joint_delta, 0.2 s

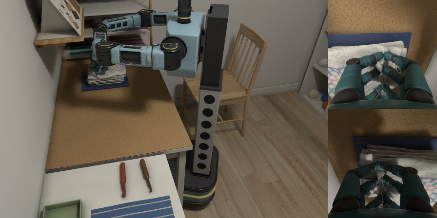R joints 79 26 -80 78 -104 85 25, 572 -96 866, 13 7 -99, -89 -44 -15, 0, tips 18 -8 125, 19 2 123, -19 8 126, -19 -8 126. L joints 91 10 -97 77 -97 83 91, 526 1 866, 15 5 -99, 91 39 16, 0, tips 19 11 126, 19 -5 125, -19 -8 125, -19 7 125. Torso joints 631. Base. Camera -121 1271 1640, 17 -78 -60, -98 -21 0

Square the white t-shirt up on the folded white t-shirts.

R499501499501493491501500t500511496i500486493m500479490r500521490 L501500497500494497501500t500485495i500519490m500521489r500480490
